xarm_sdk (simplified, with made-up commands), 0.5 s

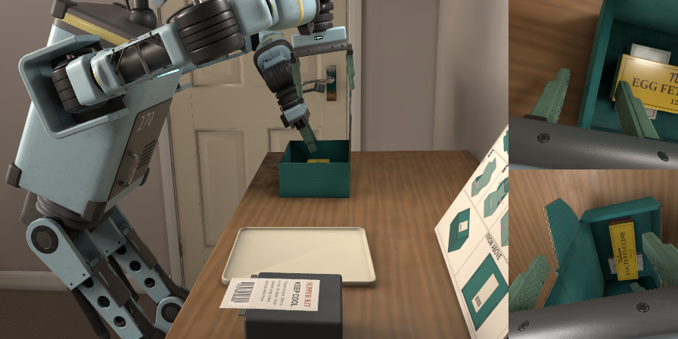R 548 -112 256, 11 1 -99, -99 1 -11, 100. L 505 143 70, 42 0 -91, -1 -100 -1, 50. Base. Camera 584 -1270 390, -17 95 -26, 99 16 -5
right.set_servo_cartesian([547.8, -112.0, 256.1, -173.6, 0.4, -90.6])
right.set_gripper_position(776)
left.set_servo_cartesian([505.1, 142.8, 70.4, -179.4, -24.7, -1.0])
left.set_gripper_position(383)
base.move(0.0, 0.0, 0.0)

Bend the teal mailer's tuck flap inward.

right.set_servo_cartesian([627.1, -76.4, 259.7, -174.9, 0.2, -90.6])
left.set_servo_cartesian([504.9, 144.0, 70.1, -179.4, -24.6, -1.0])
